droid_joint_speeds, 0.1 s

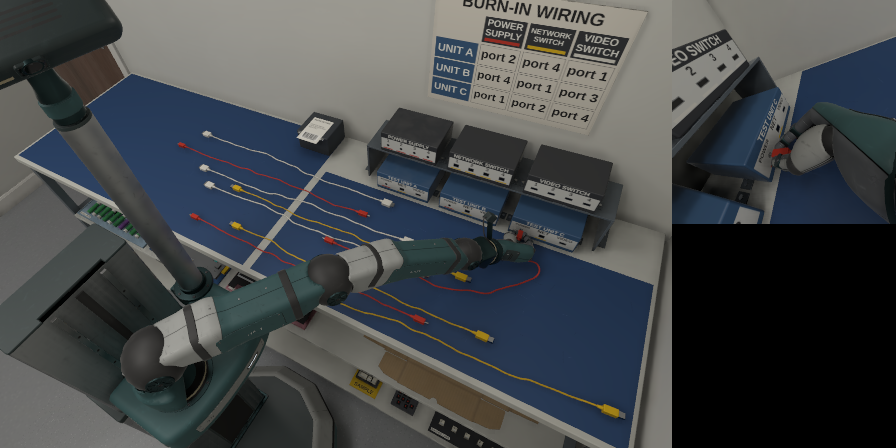R joints -54 82 37 0 85, 545 738 891, -9 90 -42, 97 -1 -23, 1, tips 11 35 125, 17 56 127, 7 45 63. Torso joints 632. Base. Camera 542 -30 1819, -38 49 -78, 85 51 -10

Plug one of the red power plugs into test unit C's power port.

[0.00, 0.02, -0.04, 0.02, 0.00, 1.00, 0.009, 0.081, -0.050, 0.020, -0.081, -0.051, 0.000, 0.000, 0.000, 0.000, 0.000, 0.000, 0.00]
